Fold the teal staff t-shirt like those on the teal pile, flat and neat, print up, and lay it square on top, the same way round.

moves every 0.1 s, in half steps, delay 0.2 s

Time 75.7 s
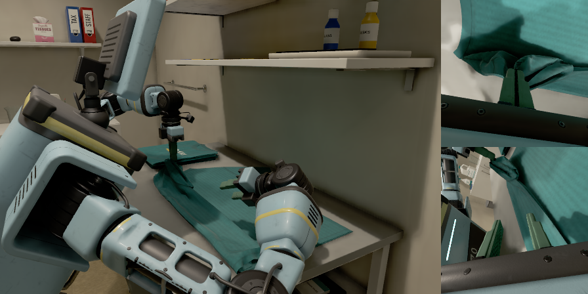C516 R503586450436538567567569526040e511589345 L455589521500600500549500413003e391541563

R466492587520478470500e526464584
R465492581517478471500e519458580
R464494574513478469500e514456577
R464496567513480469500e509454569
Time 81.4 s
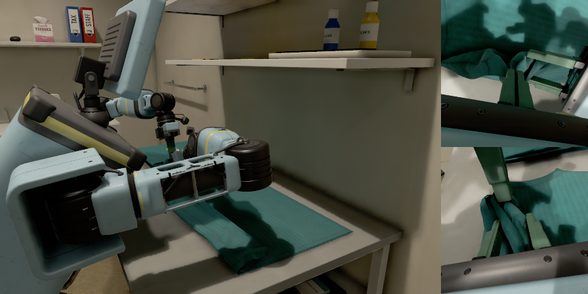C516 R461595516457562566584500554035e513554408 L455589521517594471547466418003e375549567

R495502497
R495500497500500500496
R495500497
R495500497500500500496
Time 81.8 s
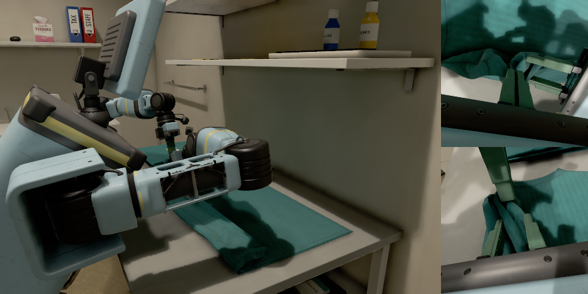C516 R461594515458562566584500554027e513553408 L455589521517594471547466418003e375549567

R497500498
R497500498500500500496e499494502
R497500498e499494502
R497500498500500500496e499498502
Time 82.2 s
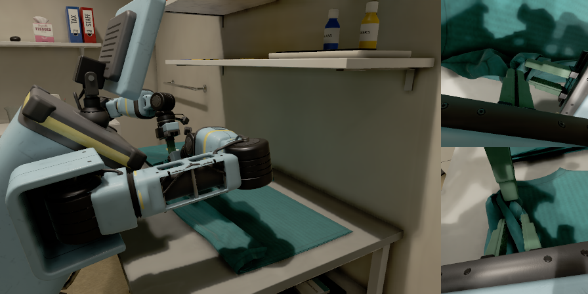C516 R460594514458562566584500554019e513553408 L455589521517594471547466418003e375549567

Re499494497
R500500500500500500496
hold
R500504500500500500497
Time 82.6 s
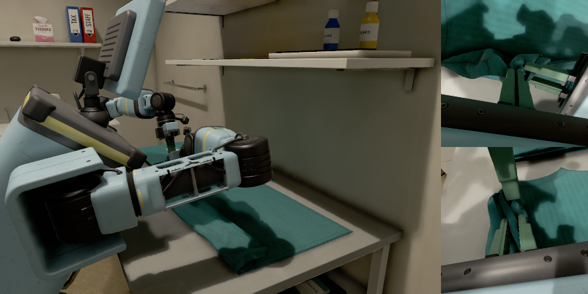C516 R459594514458562567584500554011e513551408 L455589521517594471547466418003e375549567

R500500500
R500498500500500500497
hold
R500500500
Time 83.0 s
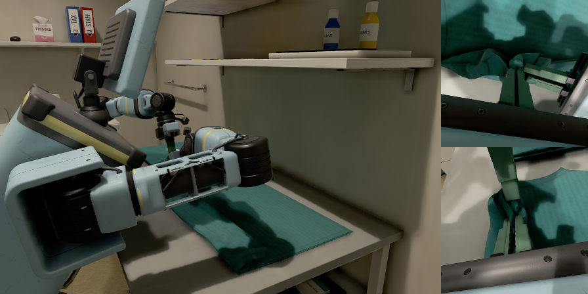C516 R459594514458562567584500554003e513551408 L455589521517594471547466418003e375549567

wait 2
R500500500500500500505
L500500500500500500520
L499500502
hold
L498500503
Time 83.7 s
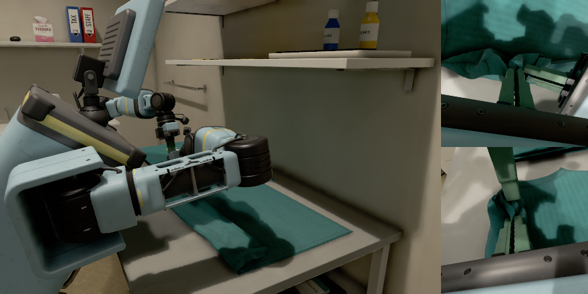C516 R459594514458562566584500554004e513551408 L455589521517594471547466418011e375549567

L497498505
L490490513
L486478520501500503500
R500500500 L484474521
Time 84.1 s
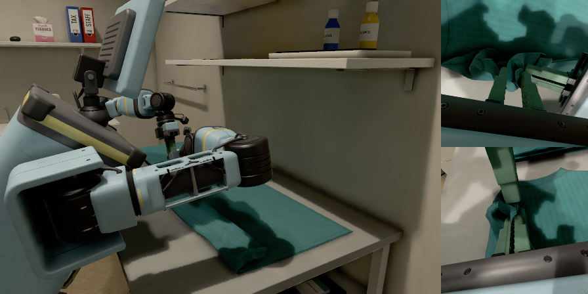C516 R459594514458562566584500554004e513551408 L454589522517594471547466418023e375549567

L487472515502500501500
L488470509
L488466505503500502500
L489468503
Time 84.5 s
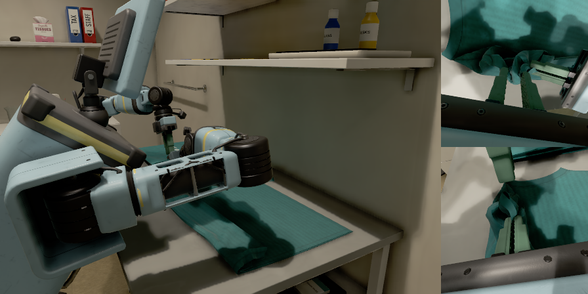C516 R459594514458562566584500554004e513551408 L451584526516594471547467418023e372548567

L491476499
L496488500
L500496500
hold
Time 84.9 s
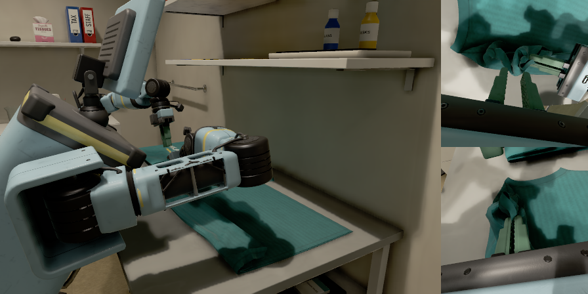C516 R459594514458562566584500554004e513551408 L449577527515595473547469418023e371546566

hold
R504492500497500501500 L497498501
R512484500496502500500 L493496500
R520474502491504499500 L489492503498500499500
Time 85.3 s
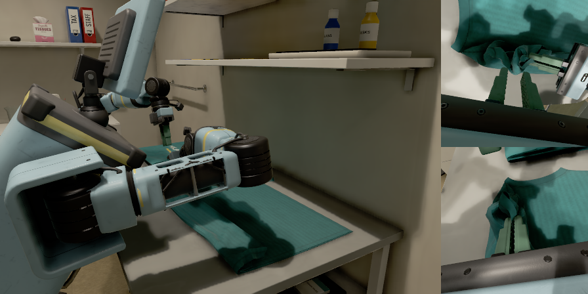C516 R459594514458562566584500554004e513551408 L449576527515595473547469418023e371546566

R524466502489504498500 L485488505497500498500
R523464504487504499500 L486488508
R524468507487504499500 L489488507498500499500
R526472508487506499500 L491486508497500498500
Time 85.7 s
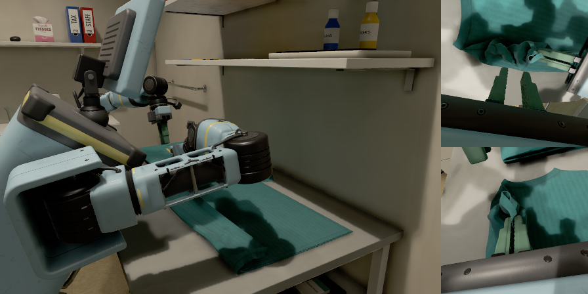C516 R463589514459566564585503552004e513549408 L447575527516594472547467418023e369547566

R525476509486506501500 L491486511
R524478511483508502500 L490486513498500499500
R524480511483508502500 L493486512497500498500
R521482512484508500500e482478524 L493486512
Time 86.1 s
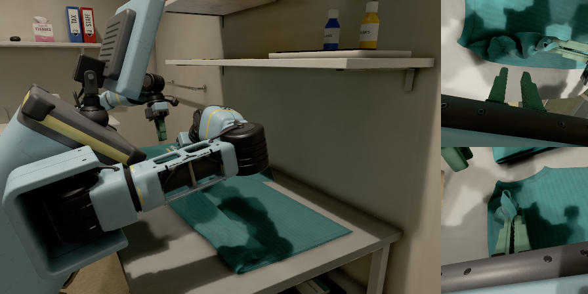C516 R468583516461572558587508548004e511545410 L444572529517594470547465419023e366547566

R521484512486508501500e483482522 L493486512498500499500
R517488510487506502500e486486517 L495488509498500499500e492496498
R513492505492504502500 L499492506
L498496503
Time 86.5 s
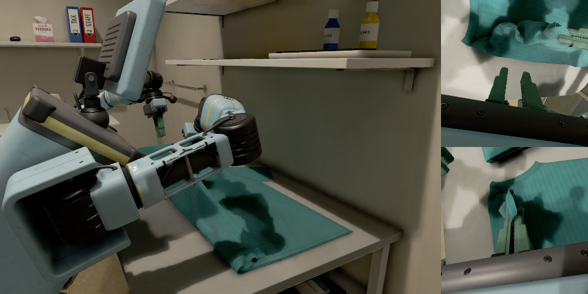C516 R473579518464578551590515541004e507541415 L443569532518593468546463419023e364548566

R502502501
hold
hold
hold
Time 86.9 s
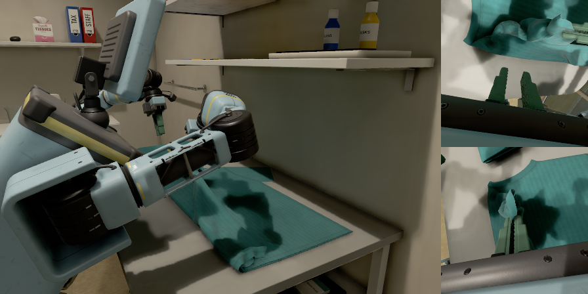C516 R475578519464580548590517539004e506540417 L442568533519593468546463420023e363547566

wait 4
R497496494497500501500 L499500502
R494490487496502500500 L498498503
R487484479495502501500 L497496505498500499500
R482480471493502500500 L496494507
R478478466490502501500 L494494510498500499500
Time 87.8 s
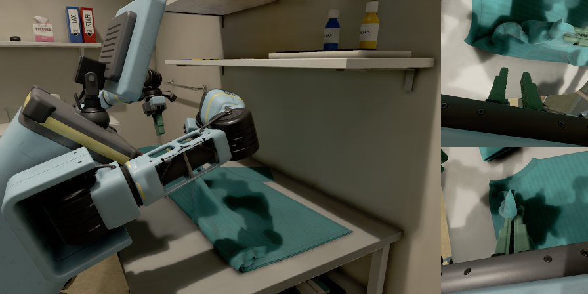C516 R473576516464581546591519538004e506538415 L442567534519593467546462420023e363547566

R474478464489502503500 L494494510
R472480465489502503500e497474485 L494496510498500499500
R471484467490502501500e495470485 L496494511
R468486468491500504500 L493494512498500499500
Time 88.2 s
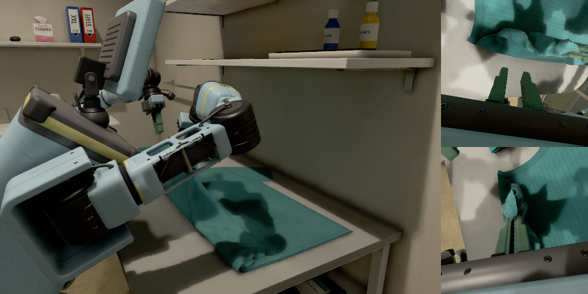C516 R468571510464583542591522535004e506534413 L441566535519592466546461420023e362548566

R465488468491498504500 L494494510
R463488467491498504500 L494494510498500499500
R462490469491498504500 L494494510
R461490468492496507500e497488494 L494494510498500499500
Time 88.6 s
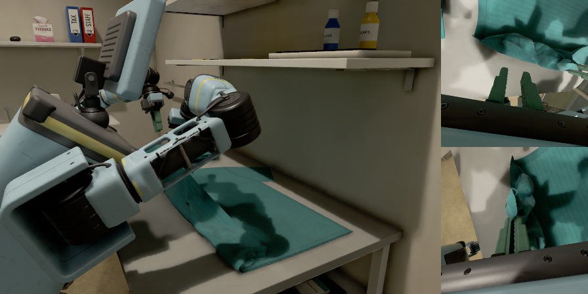C516 R460568502462585535590527533004e505529410 L439565538520591465546460421023e360548565

R460492470492496507500 L494494510
R463494472493498505500 L494494510498500499500
R466496476494498503500 L495494509
R472498480494498503500 L496496507
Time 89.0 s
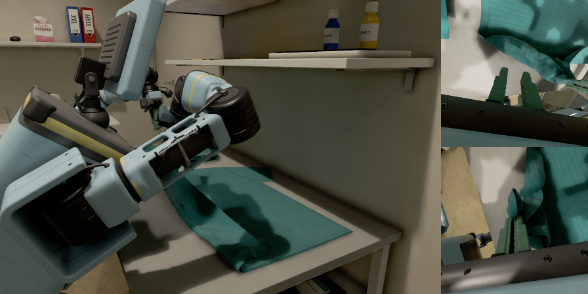C516 R452567496458586530589532533004e505527409 L438564540521591464545459421023e359549565

R480498486 L497498505
Re504508500
hold
R500500500
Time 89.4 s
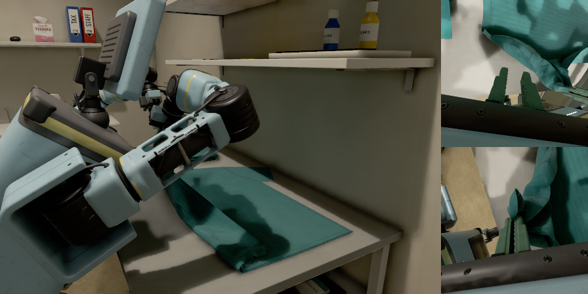C516 R447566492456586527588534533004e504526409 L437563542521591464545458421023e358549565

R500500500
hold
hold
hold
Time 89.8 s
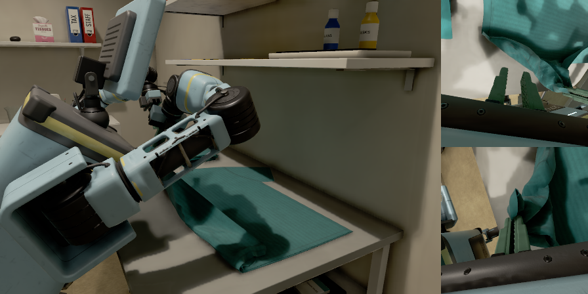C516 R447566492456586527588534533004e505527409 L437563542521591464545458421023e358549565

hold
hold
hold
R506502506 L506502501500500500527
R512504511503500499500 L513504501
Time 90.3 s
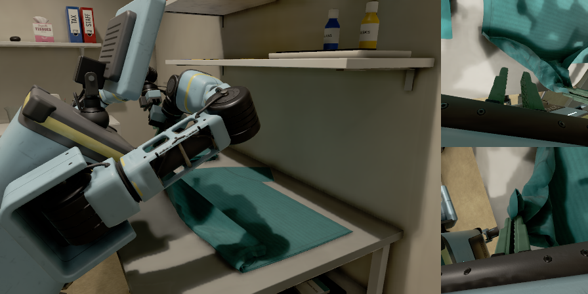C516 R447566492456586527588534533004e505527409 L437563542521591464545458421023e358549565

R520506518505500499500 L521508500502500501500
R527506525508500498500 L525510501503500502500
R532510532509500496500 L531514502503500502500
R535514536509502496500e499508509 L537516503505500503500
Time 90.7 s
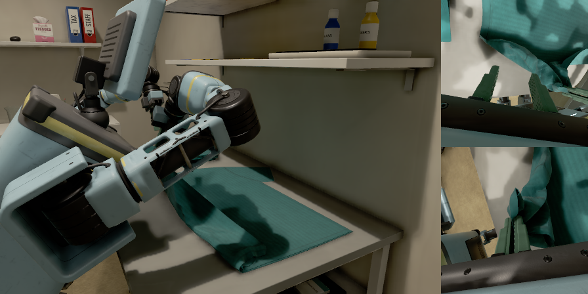C516 R450567494457586528588533534004e505528409 L440564542521591464545459421050e360548566

R539516536511502497500 L540518502505500503500
R539518536512500495500 L540518502505500503500
R538522534512502495500 L540518502505500503500
R537522533512502495500 L540518502506500501500
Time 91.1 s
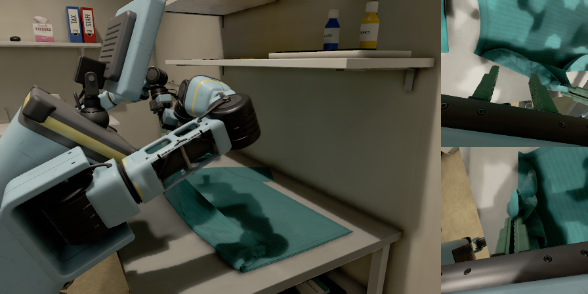C516 R458570503459584536589528536004e506533412 L449568542518593468546463419050e370547566

R538524531512504495500e506518501 L539518500506500501500
R539528529511504497500e506518501 L539520500
R537532528511504497500e506520501 L539520500503500502500
R535536527511504497500 L539520500503500502500e535488495
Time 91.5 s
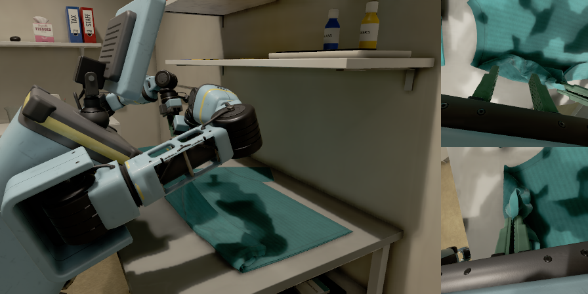C516 R466575509463582542590522536004e507536412 L456571543516594471547467418050e376546566

R533536526511504497500 L539520500503500502500e535492495
R534538524511504497500 L539518500503500502500e538494494
R533540523512504495500 L540522498505500503500e538500494
R531540522512506495500 L540520498
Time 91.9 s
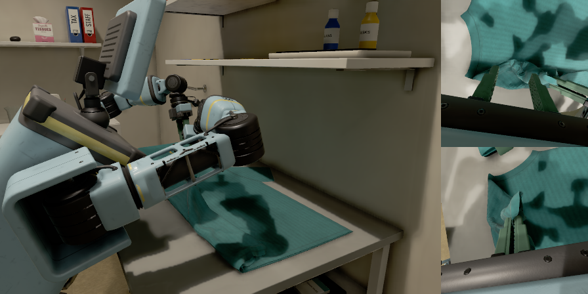C516 R474582515465579550592518536004e509541413 L465576543515595473547470417050e384545565

R530540520511506497500 L538520499504500500500
R528540516511504497500 L535520499503500502500
R524534514511504497500 L532516497503498502500
R520530509510504499500 L527514497503498502500
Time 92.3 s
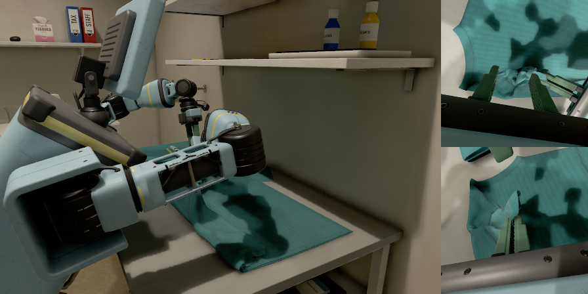C516 R481591520469576558593512534004e510548413 L474580542513596476547473416050e392545564

R515524506507504500500 L520510498
R509516505505502499500 L513508501
L507504500
R502502501
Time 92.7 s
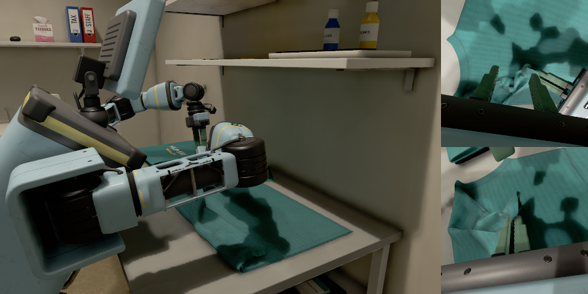C516 R485598522472572564594508532004e512554411 L480584542512597478549475416050e399545562

hold
R500500500
hold
L500500500503500499486
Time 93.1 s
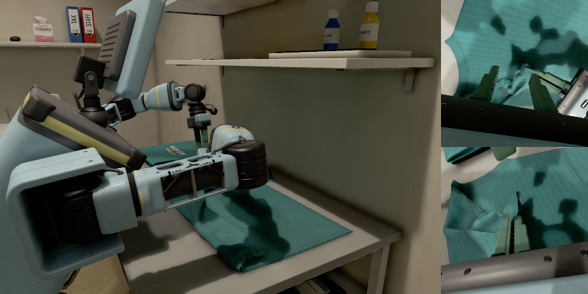C516 R486599523473571565595508532004e512554411 L481584542512597478548475416050e399545562

L502506492
L506512481500500500500
L510518474
L512520470
L510518474
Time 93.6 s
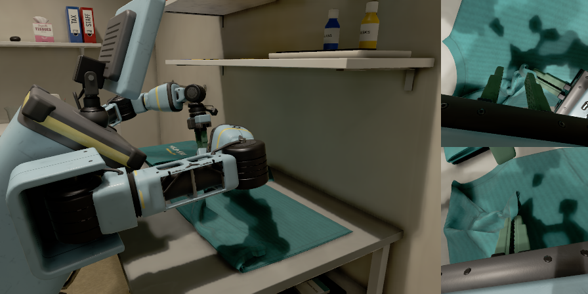C516 R486599523473571564595508532004e512554411 L481585540512597479548476416036e400546562

L508514477e512498495
L505508487e504496498
hold
hold
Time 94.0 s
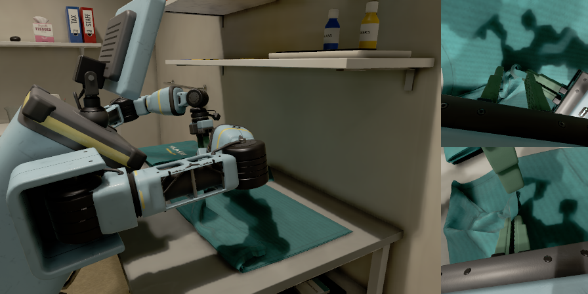C516 R486599523473571564595508532004e512554411 L484589534512597479548476416036e403546561

hold
L500500500497498501495
L499500502497494501500
L499500502496488502500
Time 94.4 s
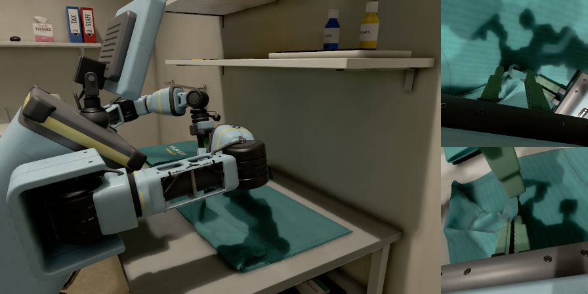C516 R486599523473571564595508532004e512554411 L484589534512597479549476416035e403546561

L497500501494486503500
L497502501492482502500
L498502503492478502500
L499502502491478504500
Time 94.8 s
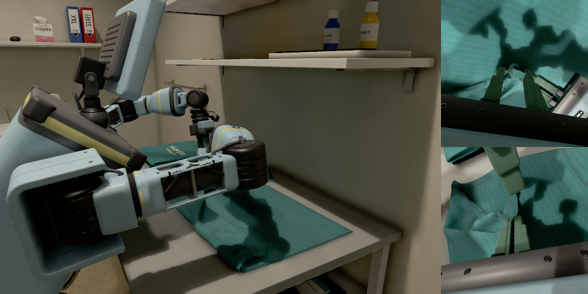C516 R486599523473571565595508532004e512554411 L483590534513596476558473423031e402547562

L500502500491478504500
L498502499491478504500
L498502499492478502500
L500504500492476502500
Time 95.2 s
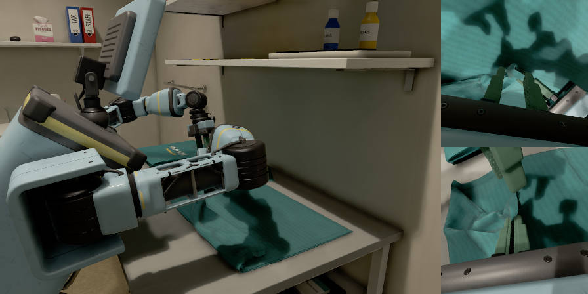C516 R486599523473571564595508532004e512554411 L483590534514595472570470435031e401548562

L500506500491476504500e489500503
L500506500489478503500
L500506500489478503500
L500508500491478504500
